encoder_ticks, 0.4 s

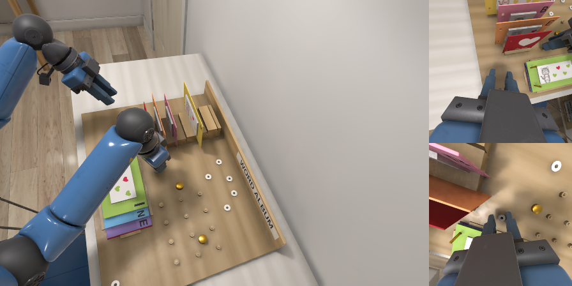R joints -35 20 95 -1 -103 5, 500 75 44, 18 11 -98, 50 -87 0, 25. L joints 27 -9 141 26 -105 -34, 415 282 124, 54 -20 -82, -34 -94 0, 24. Torso joints 622. Base. Camera 444 -284 692, 30 49 -82, 93 -34 14
1649,2281,3128,2036,871,2101,25,2359,1945,3651,2344,856,1656,24,622,0,0,2048

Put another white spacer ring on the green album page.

1651,2270,3104,2037,907,2100,25,2359,1945,3651,2344,856,1656,24,622,0,0,2048
